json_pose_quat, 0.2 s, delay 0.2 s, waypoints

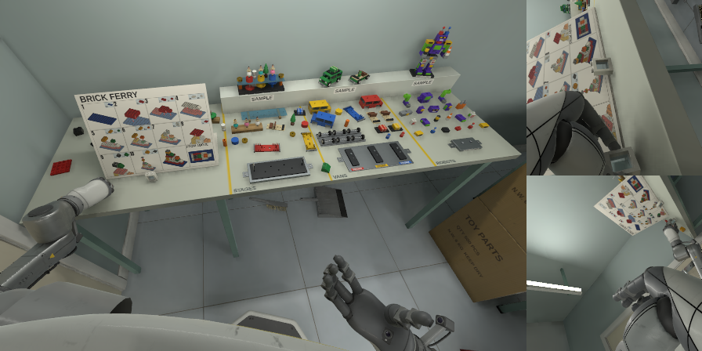R 227 -133 334, 12 28 95, 43 85 -31, 104, tips 9 -10 133, 25 112 135, 7 113 135, -11 113 131. L 463 660 31, 51 63 -59, -79 61 -4, 16, tips 14 -25 134, 17 -65 136, 7 -49 68, -11 -47 60. Base. Camera 124 16 702, 60 11 -80, 19 -98 0
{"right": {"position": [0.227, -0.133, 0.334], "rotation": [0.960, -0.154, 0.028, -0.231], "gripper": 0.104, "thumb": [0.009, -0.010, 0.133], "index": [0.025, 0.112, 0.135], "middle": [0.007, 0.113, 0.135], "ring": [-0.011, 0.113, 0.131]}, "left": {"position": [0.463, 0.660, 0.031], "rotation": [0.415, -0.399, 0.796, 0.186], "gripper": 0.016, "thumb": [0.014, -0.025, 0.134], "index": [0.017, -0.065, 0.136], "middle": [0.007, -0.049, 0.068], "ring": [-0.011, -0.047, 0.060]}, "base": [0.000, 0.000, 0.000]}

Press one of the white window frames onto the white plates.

{"right": {"rotation": [0.961, -0.153, 0.025, -0.229]}, "left": {"position": [0.464, 0.659, 0.026], "rotation": [0.416, -0.397, 0.797, 0.186], "gripper": 0.001, "thumb": [0.014, -0.043, 0.129], "index": [0.020, -0.048, 0.130], "middle": [0.007, -0.049, 0.067], "ring": [-0.012, -0.047, 0.059]}}
